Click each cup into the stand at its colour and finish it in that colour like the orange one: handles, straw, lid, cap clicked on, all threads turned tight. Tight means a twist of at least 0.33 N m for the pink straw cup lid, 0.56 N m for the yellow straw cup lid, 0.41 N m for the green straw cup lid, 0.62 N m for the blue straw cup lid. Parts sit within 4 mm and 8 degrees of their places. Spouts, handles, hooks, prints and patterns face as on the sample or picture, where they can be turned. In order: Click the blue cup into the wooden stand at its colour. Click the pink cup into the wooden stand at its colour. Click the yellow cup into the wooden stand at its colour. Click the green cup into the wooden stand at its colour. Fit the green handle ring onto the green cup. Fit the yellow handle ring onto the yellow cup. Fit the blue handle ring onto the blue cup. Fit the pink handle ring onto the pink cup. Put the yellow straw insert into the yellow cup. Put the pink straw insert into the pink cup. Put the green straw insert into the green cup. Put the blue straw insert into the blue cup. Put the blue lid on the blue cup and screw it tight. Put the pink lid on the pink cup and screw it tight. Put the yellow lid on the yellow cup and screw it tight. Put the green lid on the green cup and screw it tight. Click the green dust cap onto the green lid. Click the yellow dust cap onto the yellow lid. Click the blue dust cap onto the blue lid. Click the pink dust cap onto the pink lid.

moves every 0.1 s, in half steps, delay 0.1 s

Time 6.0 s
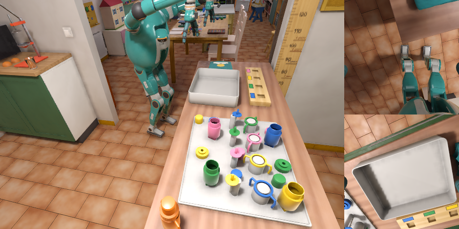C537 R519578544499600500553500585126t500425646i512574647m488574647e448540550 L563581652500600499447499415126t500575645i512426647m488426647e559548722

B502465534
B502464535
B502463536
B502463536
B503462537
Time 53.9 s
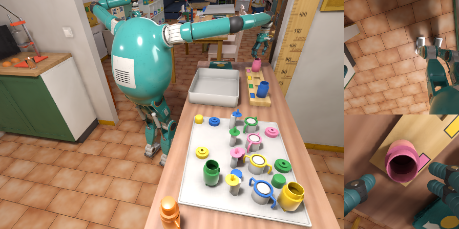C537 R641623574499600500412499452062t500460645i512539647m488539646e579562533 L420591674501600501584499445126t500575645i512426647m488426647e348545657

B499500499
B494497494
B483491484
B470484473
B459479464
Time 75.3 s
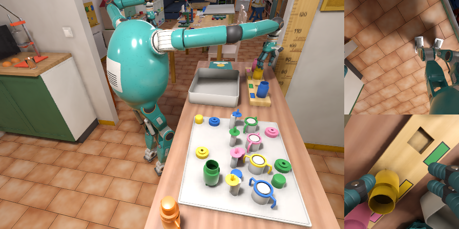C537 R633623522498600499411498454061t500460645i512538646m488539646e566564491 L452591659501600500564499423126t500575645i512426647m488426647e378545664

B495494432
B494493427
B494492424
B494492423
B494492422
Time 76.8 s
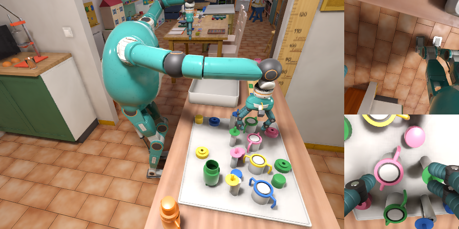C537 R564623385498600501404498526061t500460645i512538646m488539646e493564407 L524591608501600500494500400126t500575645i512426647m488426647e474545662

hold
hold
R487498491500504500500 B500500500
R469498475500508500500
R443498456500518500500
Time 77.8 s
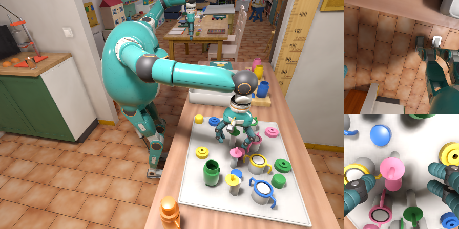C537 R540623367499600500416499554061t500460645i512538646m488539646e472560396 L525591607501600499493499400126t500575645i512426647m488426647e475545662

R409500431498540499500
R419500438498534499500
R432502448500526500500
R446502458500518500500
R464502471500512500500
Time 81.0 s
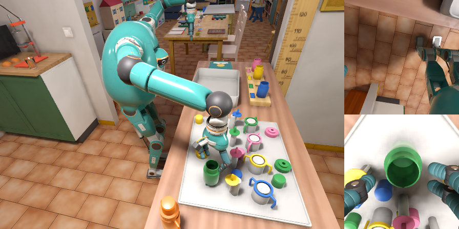C537 R523630353500600500444500583061t500460645i512538646m488539646e460559392 L525591607501600499493499400126t500575645i512426647m488426647e475545662

R498528499
R500526500501500498500
R500518500
R500512500
hold
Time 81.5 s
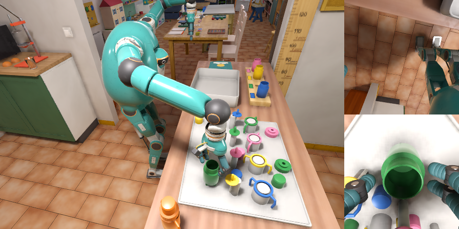C537 R523636353501600500444500583061t500460645i512538646m488539646e460561392 L525591607501600499493499400126t500575645i512426647m488426647e475545662

hold
hold
R500500500t500508500i500492500m500492500
R500502500t500512500i500488500m500488500
Rt500512500i500488500m500488500
Rt500511500i500489500m500489500
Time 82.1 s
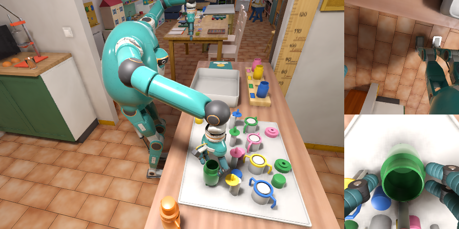C537 R523637353501600500444500583046t500468645i512531646m488531646e461562392 L525591607501600499493499400126t500575645i512426647m488426647e475545662

Rt500509498i500494499m500494499
Rt500522492i500484495m500484495
R501498498t500535483i500473490m500474490
R500484500t500536482i500471489m500472489
R500464500t500537482i500469488m500470489
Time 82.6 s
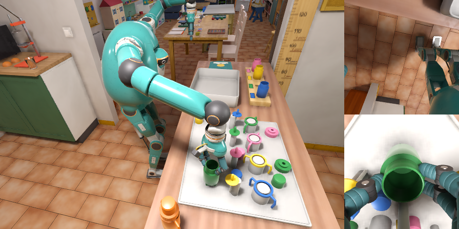C537 R523636353501600500444500583036t500474645i512527646m488527646e460561392 L525591607501600499493499400126t500575645i512426647m488426647e475545662

R500432500t500536482
R500404500m500470488
R500390500
R500392500
R500416500
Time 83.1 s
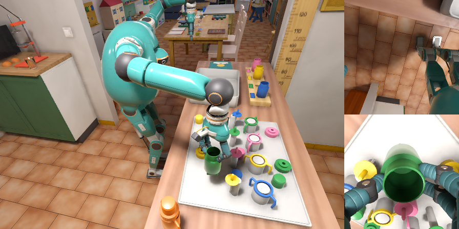C537 R523614353501600500444500583036t500474644i512527646m488527646e459554393 L525591607501600499493500400126t500575645i512426647m488426647e475545662

R500448500
R502476501
R500492500
hold
hold
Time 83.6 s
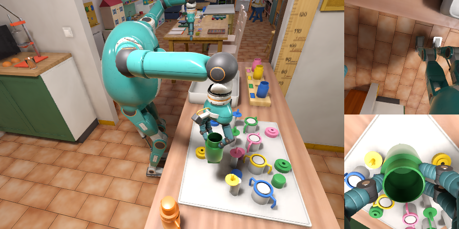C537 R523603353501600500444500583036t500474644i512527646m488527646e460553393 L525591607501600499493499400126t500575645i512426647m488426647e475545662

hold
B501503504
B504509512
B506515521
B508521530
B510526537
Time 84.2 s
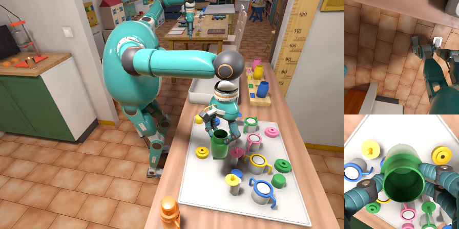C537 R530604359501600500441500581036t500474644i512527646m488527646e466553397 L524591613501600500497500400126t500575645i512426647m488426647e472545666

B511530542
B512533546
B513535549
B513535550
B513535550
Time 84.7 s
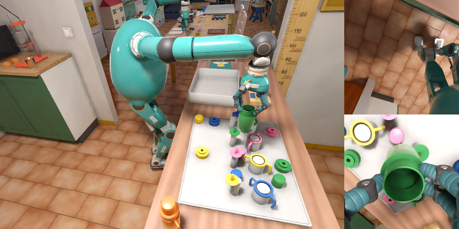C537 R568603398500600500427500569036t500474644i512527646m488527646e500553426 L515591646501600500515499401126t500575645i512426647m488426647e452545691

B512534548
B511531544
B510527539
B509523533
B507517525
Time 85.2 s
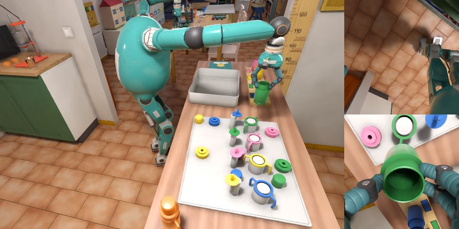C537 R594603439500600500417500556036t500474644i512527646m488527646e523553454 L501591675501600500531499405126t500575645i512426647m488426647e432545707

B505511517
B502506508
hold
hold
hold
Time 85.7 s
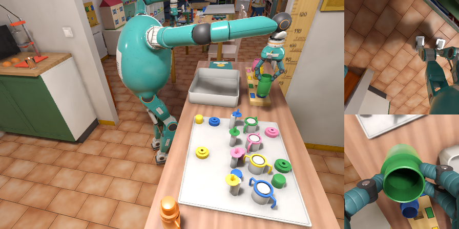C537 R600603450500600500415500552036t500474644i512527646m488527646e526553460 L497591681501600500535499406126t500575645i512426647m488426647e428545710

hold
hold
hold
hold
R505500513500496500500
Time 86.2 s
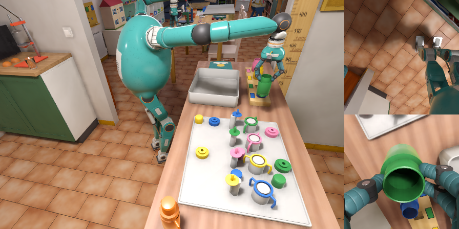C537 R600603449500600500415500552036t500474644i512527646m488527646e526553460 L497591681501600500535499406126t500575645i512426647m488426647e428545710

R513498532500492500500
R524498560500484500500
R532498583500476500500t500535483i500469487m500469488
R540498599500468500500
R542496607500464500500
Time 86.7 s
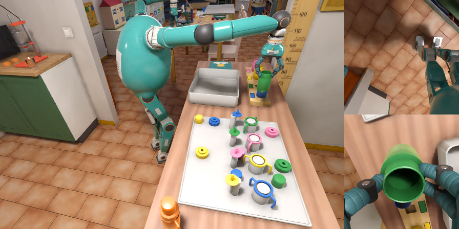C537 R605603461500600501409500542036t500474644i512527646m488527646e530554463 L497591681501600500535500406126t500575645i512426647m488426647e428545710

R544498611500460500500
R543500609499456498500
R543504609501454497500
R542512607502454499500
R540534601500456500500
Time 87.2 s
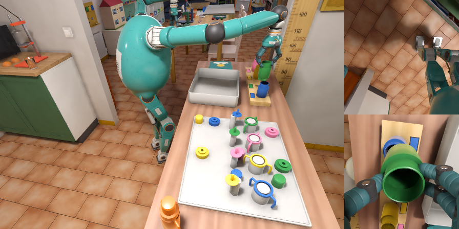C537 R618603494501600501400501499036t500474644i512527646m488527646e546558481 L497591681501600500535500406126t500575645i512426647m488426647e428545710

R536556590500460500500
R527570569500466500500
R519574547499472498500
R513568532501478497500
R508554523502484499500
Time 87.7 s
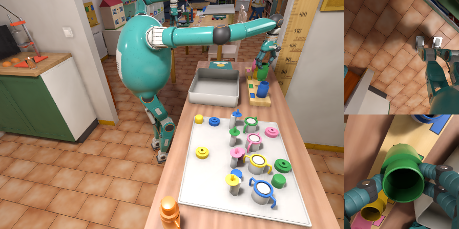C537 R625618513500600501405501468036t500474644i512527646m488527646e553565492 L497591681501600500535500406126t500575645i512426647m488426647e428545710

R506538515502490499500
R504524507
R501512502500498500500
hold
hold
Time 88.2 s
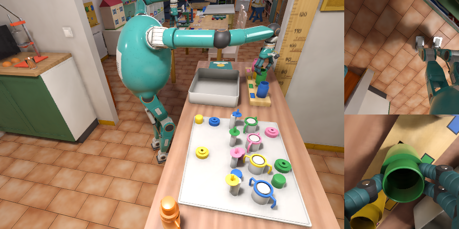C537 R626628516501600502408501460036t500474644i512527646m488527646e554569495 L497591681501600500535499406126t500575645i512426647m488426647e428545710

hold
R502502499498500501500
R503504501497498504500
R504508503498496505500
R504510503
R501510502
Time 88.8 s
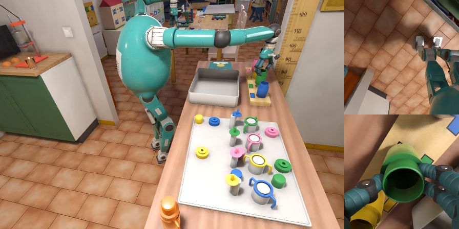C537 R627629516498600501409498458036t500474644i512527646m488527646e556570499 L497591681501600500535499406126t500575645i512426647m488426647e428545710

R500510500
R499510498
R499510498
R500510500
R500512500
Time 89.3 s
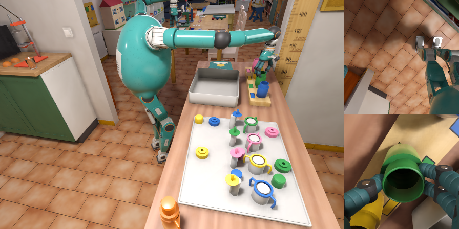C537 R627632517498600501409498458036t500474644i512527646m488527646e555571499 L497591681501600500535499406126t500575645i512426647m488426647e428545710

R500512500
R500510500
R500508500
hold
R500500500
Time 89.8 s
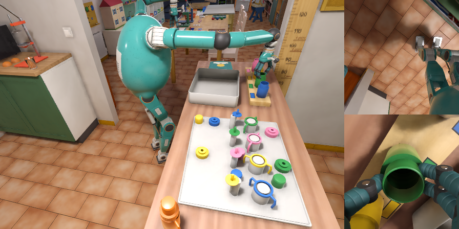C537 R627634517498600501409499458035t500474644i512527646m488527646e555572499 L496591681501600500535499406126t500575645i512426647m488426647e428545710

hold
hold
hold
hold
hold
R502510499
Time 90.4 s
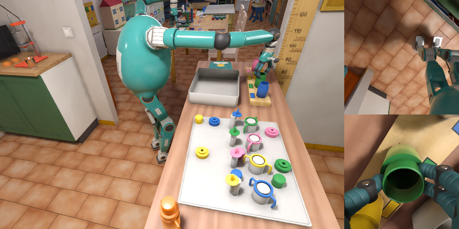C537 R627634517498600501409498458035t500474644i512527646m488527646e555572499 L497591681501600500535499406126t500575645i512426647m488426647e428545710

R500518500
R499524498
R501530497498500501500
R502534499t500536482i500470489m500471489
R500534500
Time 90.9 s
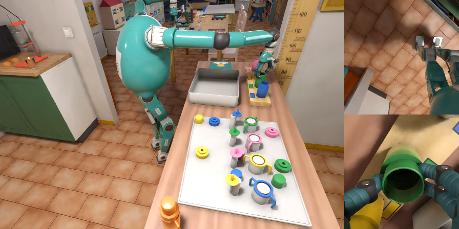C537 R627634517499600500409499458035t500474644i512526645m488526646e555573499 L496591681501600500535499406126t500575645i512426647m488426647e428545710

R499534498
R499532498
R499522498
R499512498
R499504498
R499498498
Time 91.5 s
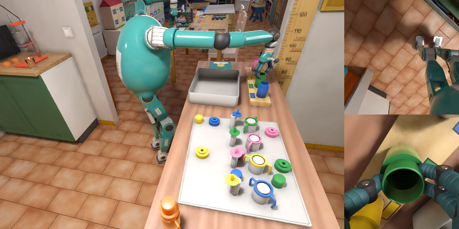C537 R627634517498600500409498458035t500474644i512526646m488526646e556573499 L496592681501600500535499406126t500575645i512426647m488426647e428545710

R499496498
hold
hold
hold
hold
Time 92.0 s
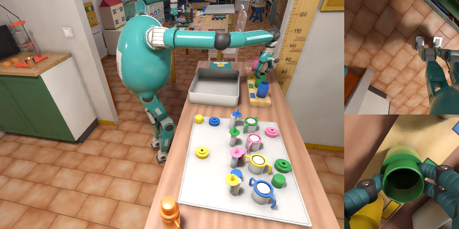C537 R627634517498600500409498458035t500474644i512527646m488526646e555573499 L497591681501600500535500406126t500575645i512426647m488426647e428545710

hold
R499500498t500520493i500484496m500484496
Rt500501500i500499500m500499500
Rt500498500i500501500m500501500
Rt500498500i500503500m500503500
Rt500498500i500504500m500504500
R500502500t500494500i500507500m500507500
Rt500492500
hold
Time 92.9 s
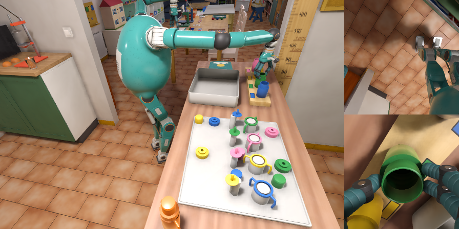C537 R627634516498600500409498458048t500468645i512532646m488532646e555572499 L497591681501600500535499406126t500575645i512426647m488426647e428545710

R501502502t500497500
R501504502
Ri500501500m500501500
L500500500
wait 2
R500484500t500491500i500509500m500509500
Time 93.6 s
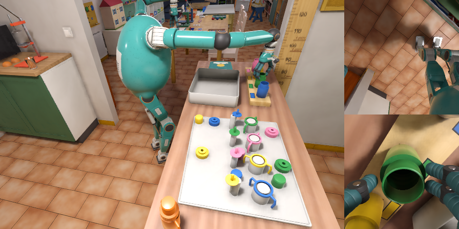C537 R627634517498600500409498458055t500463645i512535646m488535646e555573499 L497591681501600500535499406126t500575645i512426647m488426647e428545710

R497466495500502500500t500491500
R488444475500512500500t500493500
R475438452500524500500
R462452423500536500500
R452476401500546500500
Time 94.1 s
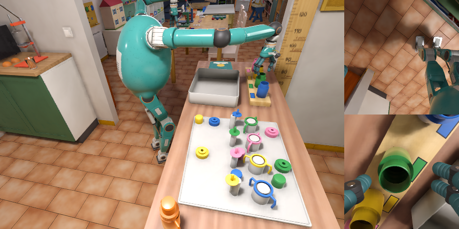C537 R625624511498600500406498467072t500455645i512544646m488544646e553567492 L497591681501600500535499406126t500575645i512426647m488426647e428545710

R447492392502552499500
R447496392502556499500
R447498392501560502500
R447498392501562502500
R447500392500564500500
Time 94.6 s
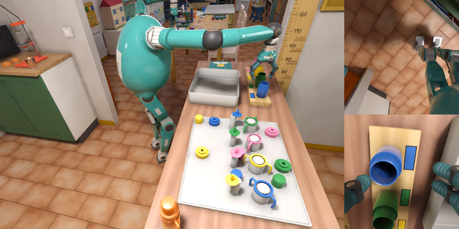C537 R609620480499600501403499522072t500455645i512544646m488544646e534561465 L497591681501600500535499406126t500575645i512426647m488426647e428545710

R447500392500564500500
R447500392500564500500
R448500391498562501500
R448502391498560501500
R447504392500558500500
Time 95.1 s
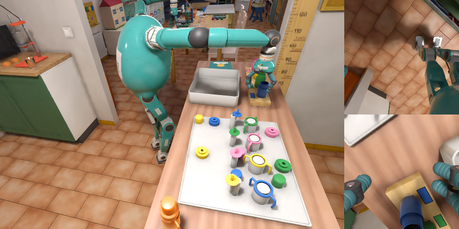C537 R596620453500600501428499570072t500455645i512544646m488544646e521555456 L497591681501600500535499406126t500575645i512426647m488426647e428545710

R447506392500554500500
R450514398500548500500
R462540423500538500500
R478566453498526501500
R490572478498514501500
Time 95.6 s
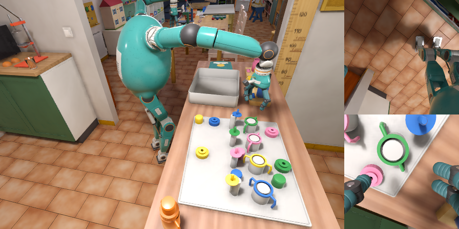C537 R582624426500600501469499595072t500455645i512544646m488544646e514552452 L496591681501600500535499406126t500575645i512426647m488426647e428545710

R498562492
R500544500
R501528502
R500514500
R500504500
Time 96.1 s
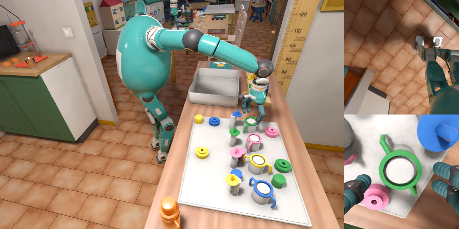C537 R581639423500600500475500597072t500455645i512544646m488544646e516557452 L497591681501600500535499406126t500575645i512426647m488426647e428545710

hold
hold
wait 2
R500498500
hold
hold
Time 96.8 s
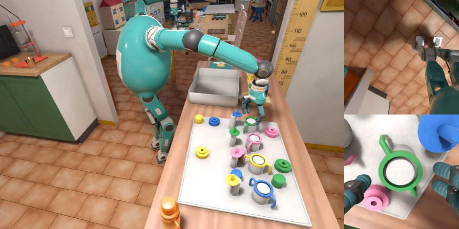C537 R581639423500600500475500597072t500455645i512544646m488544646e516557452 L497591681501600500535499406126t500575645i512426647m488426647e428545710

hold
R503508496
R504518495
R503522496
R501522497
R500518500
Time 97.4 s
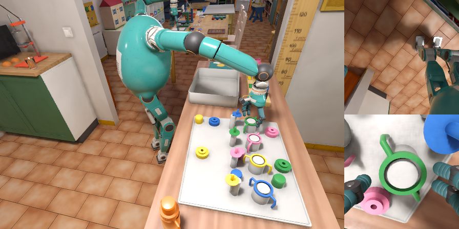C537 R582643422500600500475500597072t500455645i512544646m488544646e518560452 L497591681501600500535499406126t500575645i512426647m488426647e428545710

R500512500
hold
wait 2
R500500500t500509500i500491500m500491500
R500502500t500513500i500488500m500488500
Ri500488500m500488500
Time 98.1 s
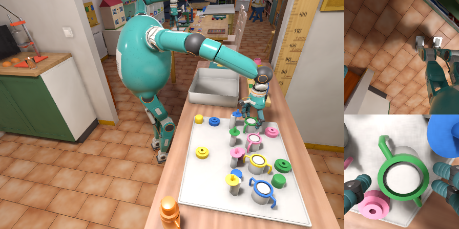C537 R582645422500600500475500597070t500456645i512543646m488543646e518561452 L497591681501600500535499406126t500575645i512426647m488426647e428545710

Rt500502500i500498500m500498500
Rt500505500i500496500m500496500
Rt500511498i500492499m500493499
R500498500t500513498i500491499m500491499
R498484501t500514497i500489498m500489498
R500464500i500488498
R500434500
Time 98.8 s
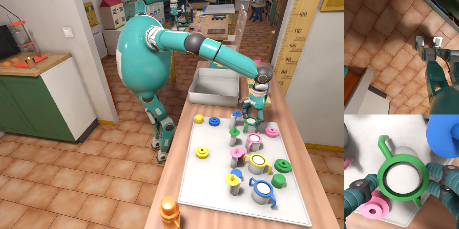C537 R581643422500600500475500597052t500466645i512535647m488534646e517559452 L497591681501600500535500406126t500575645i512426647m488426647e428545710

R500414500
R500412500
R499424503
R504440511
R510452522500498500500
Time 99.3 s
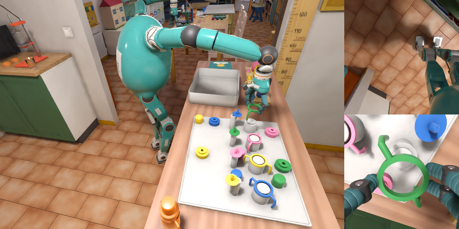C537 R582623423500600500475500597052t500466645i512535646m488534646e514552452 L497591681501600500535499406126t500575645i512426647m488426647e428545710

R519464538500494500500
R526472554500492500500
R538480575500488500500
R545486592500484500500
R550494602500482500500
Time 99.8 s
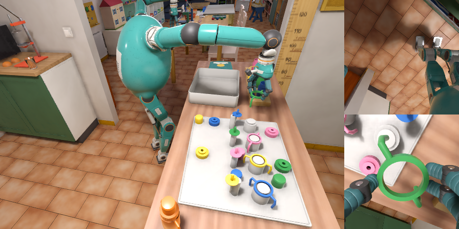C537 R589613438500600500467501594052t500466645i512535646m488534646e516552454 L497591681501600500535500406126t500575645i512426647m488426647e428545710

R552498609502480499500e541516520
R553500610502476499500e550516527
R553498610500476500500
R552500609500476500500
R554500609502476499500
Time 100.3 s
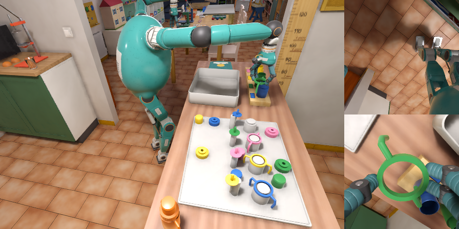C537 R603613467500600500448501586052t500466645i512535646m488534646e530557462 L497591681501600500535500406126t500575645i512426647m488426647e428545710

R554500609502476499500
R552500609500476500500
R552502609500478500500
R551506607499480498500
R545512596499484498500
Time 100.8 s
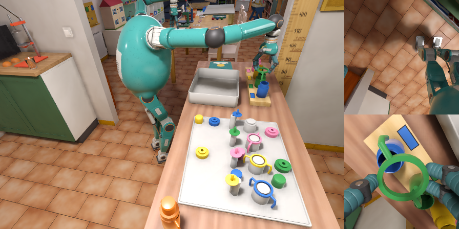C537 R616613494501600501432500573052t500466645i512535646m488534646e544562476 L497591681501600500535500406126t500575645i512426647m488426647e428545710

R539518581500486500500
R530526561500490500500
R523532545500494500500
R515540526
R508544514501498497500
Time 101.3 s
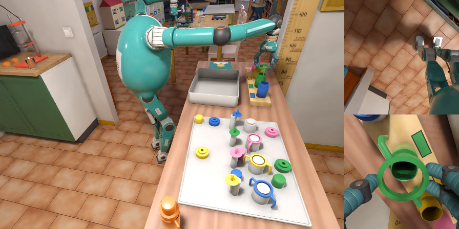C537 R626618515500600500424500565052t500466645i512535646m488534646e554566494 L497591681501600500535500406126t500575645i512426647m488426647e428545710

R503540505
R500528500
hold
R500504500
hold
